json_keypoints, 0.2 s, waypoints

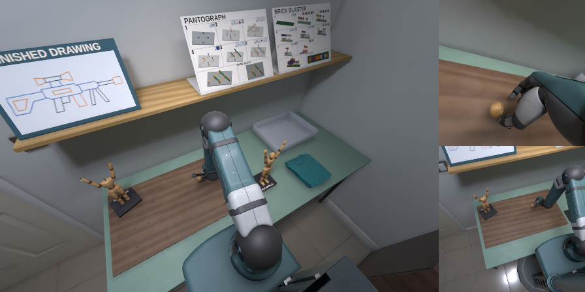R 569 -36 64, 14 26 -96, 88 -48 0, 27, tips 15 17 124, 15 76 126, 6 43 74. Base. Head -28 47. Camera 11 136 947, 61 -32 -73, -46 -89 0
{"arm": {"points": [552.5, -66.9, 178.2, 548.8, -24.4, 63.7, 590.0, -47.0, 63.6], "thumb": [14.9, 17.5, 124.4], "index": [15.0, 75.7, 125.8], "middle": [5.9, 43.3, 73.9]}, "base": [0.0, 0.0, 0.000], "head": [-0.481, 0.818]}

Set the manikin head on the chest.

{"arm": {"points": [552.0, -69.4, 177.4, 548.3, -27.5, 62.6, 589.4, -49.9, 62.7], "thumb": [14.9, 16.9, 124.3], "index": [15.0, 75.8, 125.4], "middle": [5.8, 43.7, 73.6]}}
